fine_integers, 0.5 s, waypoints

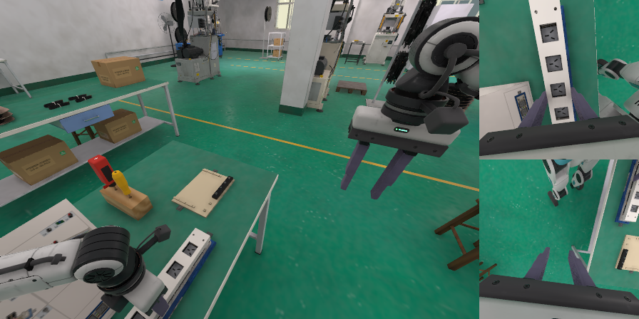R 350 -340 1107, 0 0 -100, 66 76 0, 48. L 330 154 856, 2 2 -100, -66 -75 -3, 57. Base. Camera 154 -21 1390, 77 -19 -61, -24 -97 0
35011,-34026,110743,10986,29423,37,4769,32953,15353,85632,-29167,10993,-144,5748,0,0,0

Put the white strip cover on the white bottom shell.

35015,-34034,110740,10988,29423,31,4769,32951,15308,85442,-29459,11104,5,4748,-1,4,2
